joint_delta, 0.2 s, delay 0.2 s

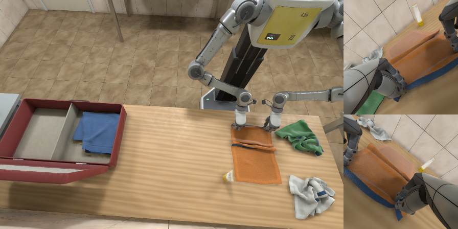R joints 21 37 -75 108 -10 -72 87, 478 -121 24, 2 0 -100, 100 0 2, 0, tips 17 40 135, 25 53 136, 9 57 136, -11 52 131. L joints 59 32 -120 108 3 -74 130, 477 74 24, 2 0 -100, -100 -1 -2, 0, tips 17 -42 135, 26 -56 136, 9 -59 136, -11 -51 132. Torso joints 873. Base. Camera 969 -557 1117, -45 -2 -89, -6 100 1

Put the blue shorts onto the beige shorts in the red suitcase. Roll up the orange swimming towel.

R477513494554444464508500t507545476i493475487m497486492r500501500 L500507487555462432515500t506456475i494524487m497516492r500500500 B500500500
